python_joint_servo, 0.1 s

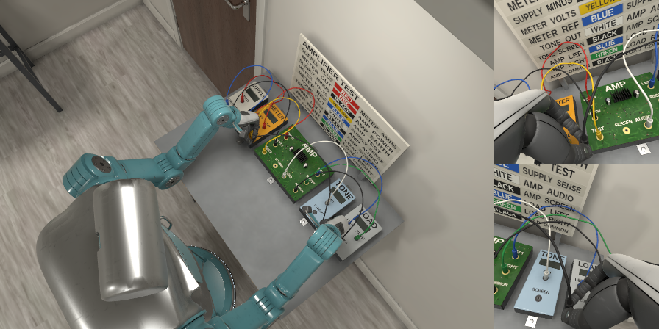R joints 35 4 -7 107 10 -107 37, 523 -169 173, -10 35 -93, 93 -30 -21, 1, tips 15 36 124, 16 59 125, 7 45 65. L joints 34 3 -2 109 10 -108 31, 516 188 174, -10 -35 -93, -94 -28 21, 1, tips 15 -35 124, 16 -58 125, 6 -45 64. Torso joints 340. Base. Camera 183 -246 1348, 21 29 -93, 81 -59 0
right.servo_j([0.618, 0.071, -0.127, 1.875, 0.181, -1.862, 0.649])
right.gripper.move(0.001)
right.move_thumb(0.015, 0.036, 0.124)
right.move_index(0.016, 0.059, 0.125)
right.move_middle(0.007, 0.045, 0.065)
left.servo_j([0.597, 0.046, -0.036, 1.905, 0.167, -1.887, 0.545])
left.gripper.move(0.001)
left.move_thumb(0.015, -0.035, 0.124)
left.move_index(0.016, -0.058, 0.125)
left.move_middle(0.006, -0.045, 0.064)
torso.move(0.340)
base.move(0.000, 0.000, 0.000)

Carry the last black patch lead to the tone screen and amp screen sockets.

right.servo_j([0.621, 0.109, -0.143, 1.791, 0.336, -1.676, 0.703])
right.gripper.move(0.000)
right.move_thumb(0.015, 0.042, 0.122)
right.move_index(0.016, 0.052, 0.123)
right.move_middle(0.007, 0.045, 0.064)
left.servo_j([0.603, 0.081, -0.092, 1.817, 0.327, -1.707, 0.647])
left.gripper.move(0.000)
left.move_thumb(0.015, -0.041, 0.122)
left.move_index(0.016, -0.052, 0.123)
